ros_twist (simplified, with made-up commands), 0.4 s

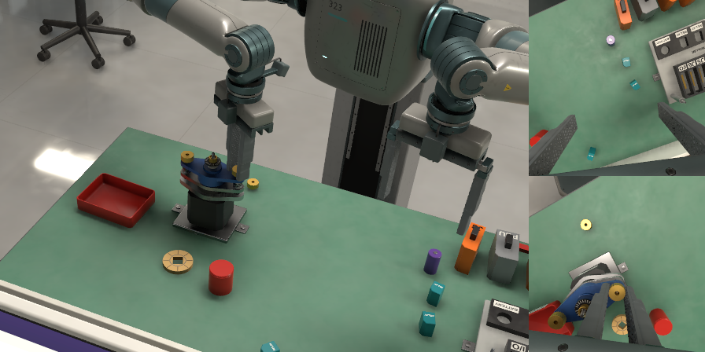R 568 0 151, 1 -1 -100, 38 92 0, 24. L 583 371 265, 0 0 -100, 0 100 0, 128. Camera 1545 633 1051, -68 -40 -62, -56 83 8

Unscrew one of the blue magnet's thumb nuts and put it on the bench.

right_twist: {linear: {x: 0.000, y: 0.000, z: 0.001}, angular: {x: -0.01, y: 0.01, z: 2.07}}
right_gripper: {position: 0.000}
left_twist: {linear: {x: 0.000, y: 0.001, z: 0.000}, angular: {x: 0.00, y: 0.00, z: 0.00}}
left_gripper: {position: 0.128}
